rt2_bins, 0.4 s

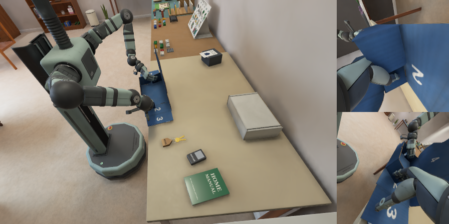R 420 -212 817, 0 5 -100, 1 100 5, 81, tips 13 -10 103, 18 89 104, 4 89 105, -11 89 102. L 462 107 812, 83 5 -56, -5 100 2, 0, tips 12 -34 104, 17 -44 105, 2 -43 104, -10 -42 101. Base. Camera 549 -844 1462, -2 69 -72, 99 -7 -9

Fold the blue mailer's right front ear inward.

0 127 166 129 128 138 129 0 128 128 128 128 128 128 128 129 128 128 129 128 128 128 128 128 128 128 255 128 128 128 128 128 128 128 128 128 128 128 128 128 128 128
